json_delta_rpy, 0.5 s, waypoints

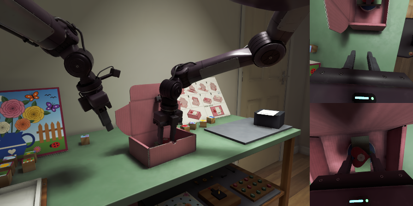R 494 -38 51, 17 1 -99, 6 -100 0, 49. L 476 200 160, 18 -33 -93, -98 -6 -17, 31. Base. Camera -93 346 323, 85 -49 -17, -50 -86 -3

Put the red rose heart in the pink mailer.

{"right": {"position": {"x": -0.3, "y": -0.3, "z": -10.7}, "rotation": {"roll": -0.1, "pitch": 0.1, "yaw": 0.0}, "grip": 0.58}, "left": {"position": {"x": 0.0, "y": 0.1, "z": 0.0}, "rotation": {"roll": 0.1, "pitch": 0.0, "yaw": 0.0}}, "base": {"forward": 0.2, "left": 0.0, "turn_left": 0.0}}
